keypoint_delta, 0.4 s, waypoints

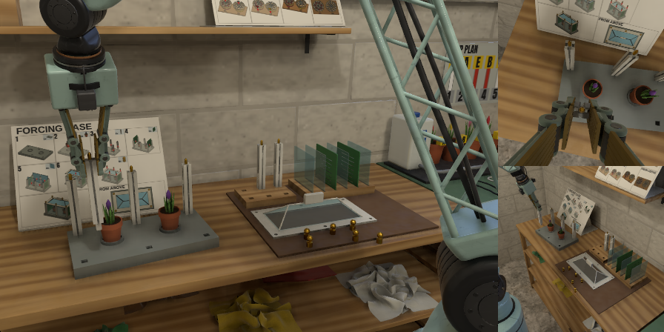R -343 292 880, -14 94 32, 90 -1 43, 21. Camera 550, 0 32 95, 100 -1 0

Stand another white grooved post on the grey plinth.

R471555478515500507476501490
